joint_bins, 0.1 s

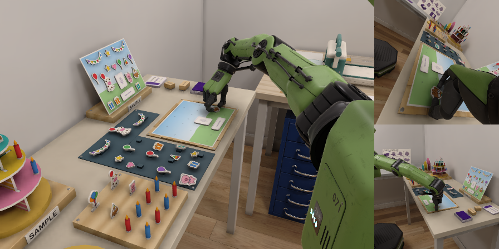R joints -58 96 25 92 53, 259 -686 1, 6 -1 -100, 64 77 3, 16, tips 17 25 107, 17 67 109, 6 45 64, -10 42 57. Torso joints 522. Base. Camera 285 302 522, 6 -86 -51, -100 -7 -1

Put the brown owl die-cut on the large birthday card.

128 128 126 130 128 52 128 127 128 128 129 128 128 128 128 128 128 128 128 128 128 128
